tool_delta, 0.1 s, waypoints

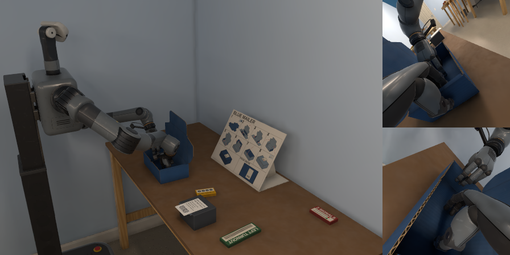R -142 939 1719, 13 99 7, -38 -1 92, 63, tips 17 7 123, 27 89 125, 6 85 125, -13 40 67. L -223 907 1854, 9 99 -9, -45 12 88, 10, tips 17 -31 122, 24 -57 123, 6 -58 123, -14 -43 56. Base. Camera 1759, -1 38 93, 100 2 0

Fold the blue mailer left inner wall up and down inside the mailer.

R494501460501500499505t500497500i500507500m500500500r500500500 L499496470502500499514t500509501i501488501m500488501r500501504 B500500500
